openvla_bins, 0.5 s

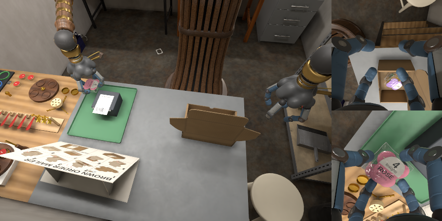R -405 -145 989, 1 50 87, -17 85 -49, 75, tips 0 -47 179, 47 0 178, 0 48 178, -45 0 178. L 462 -1 749, 4 50 87, 54 72 -44, 71, tips 0 45 179, 45 0 179, 0 -45 179, -45 -1 179. Base. Camera 862, -4 -50 -86

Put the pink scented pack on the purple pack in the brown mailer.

203 142 94 127 115 104 78 128 128 128 128 128 128 128 128 128 128 128 128 128 128 128 128 128 128 92 128 128 128 128 128 128 128 128 128 128 128 128 128 128 128
